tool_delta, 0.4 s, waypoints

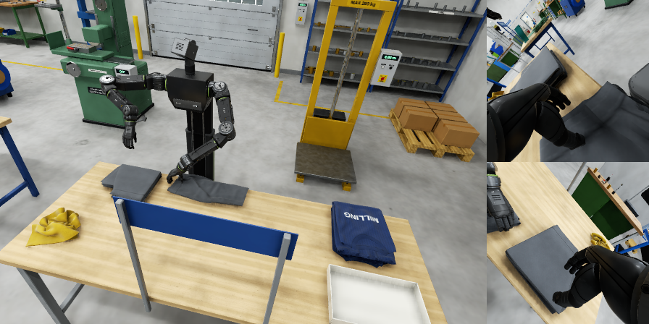R -600 933 1412, 0 99 17, -4 17 -98, 44, tips 13 11 104, 18 67 105, 3 67 105, -11 68 102, -23 69 92. L -339 1128 1319, 6 100 -1, 98 -6 -21, 56, tips 12 -5 105, 18 -73 105, 3 -74 105, -11 -74 102, -23 -76 91. Base. Camera 1155, 4 58 81, 100 -7 0

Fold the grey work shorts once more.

R500500500500500500501t500500500i500500500r500500500l500500500 L500500511500500500501t500500500m500500500r500501500l500500500 B500500500
